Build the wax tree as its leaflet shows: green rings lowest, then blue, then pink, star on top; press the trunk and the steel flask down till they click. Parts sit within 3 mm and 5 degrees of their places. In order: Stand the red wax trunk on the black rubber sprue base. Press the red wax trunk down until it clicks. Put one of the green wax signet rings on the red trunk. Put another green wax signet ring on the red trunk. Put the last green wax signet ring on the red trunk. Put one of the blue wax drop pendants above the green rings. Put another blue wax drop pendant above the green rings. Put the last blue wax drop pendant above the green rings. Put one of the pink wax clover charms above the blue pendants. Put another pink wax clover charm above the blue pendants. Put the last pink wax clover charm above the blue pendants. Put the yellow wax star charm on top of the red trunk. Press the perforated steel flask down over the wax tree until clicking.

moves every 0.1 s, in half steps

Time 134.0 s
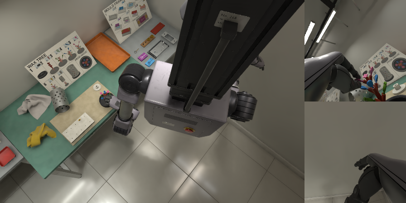C567 R679789442503600506595496531096t515488623i526605624m505606625r484606622l460602603e617759360 L431827396418544537538590479000t514466625i521445627m505456567r488459560l473461553e469764328

Lt501502499i501493498m500500506r500501505l500501504
Lt501498500i500501499m500500505r500500504l500501504
Lt500497500i499505500m500500503r500500503
hold
Lm500500501l500500501
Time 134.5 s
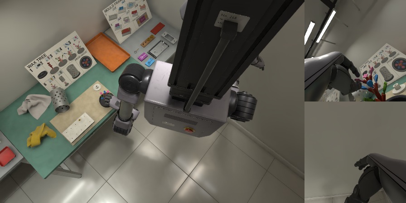C567 R679789442503600506595496531096t515488623i526605624m505606625r484606622l460602603e617759360 L431827396418544537538590479003t515466625i522441626m505457573r489460566l473462559e469764328

L502498499t500499500
L501492490
L504486482
L505484477
L504484478496496497500t500501500i500499500
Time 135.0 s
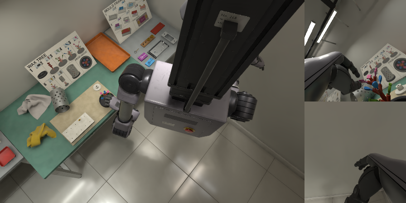C567 R678789442503600506595496531096t515488623i526605624m505606625r484606622l460602603e617759360 L432824393418544537538590479002t515465625i521441626m505457574r489460566l473462559e469762324

L494490481487490493500t500503500i500497500
L479498482478486489500
L459506479474482489500
L444512476473480487500
L436518474472480486500
